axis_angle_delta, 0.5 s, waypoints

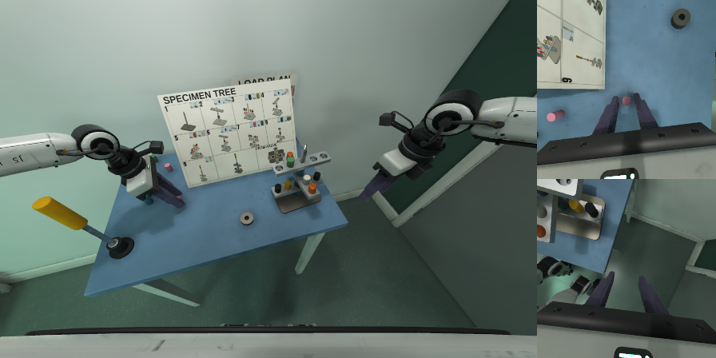R 450 -302 892, 8 4 -100, 44 -90 0, 56. L 470 290 830, 12 -23 -97, -89 -45 0, 36. Base. Head 0 50. Camera 147 0 1309, 65 0 -76, 0 -100 0

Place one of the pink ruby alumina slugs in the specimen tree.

left position: 0.0 0.0 0.2; gripper: 1.3
